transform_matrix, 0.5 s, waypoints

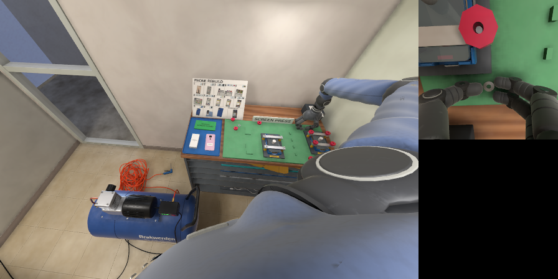R 475 -1024 14, 0 0 -100, 64 77 0, 19, tips 0 -22 158, 15 19 160, -15 20 160. Base. Head -28 52. Camera 120 -48 880, 54 -28 -79, -47 -88 -1
matrix: -0.768 0.640 0.000 0.475 0.640 0.768 -0.002 -1.024 -0.002 -0.001 -1.000 0.014; gripper: 0.019; thumb: 0.000 -0.022 0.158; index: 0.015 0.019 0.160; middle: -0.015 0.020 0.160
base: 0.000 0.000 0.000
head: -0.488 0.907

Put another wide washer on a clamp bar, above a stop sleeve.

matrix: -0.768 0.640 -0.001 0.475 0.640 0.768 -0.002 -1.024 -0.001 -0.002 -1.000 0.013; gripper: 0.007; thumb: 0.000 -0.016 0.158; index: 0.015 0.013 0.160; middle: -0.015 0.013 0.160
head: -0.487 0.907
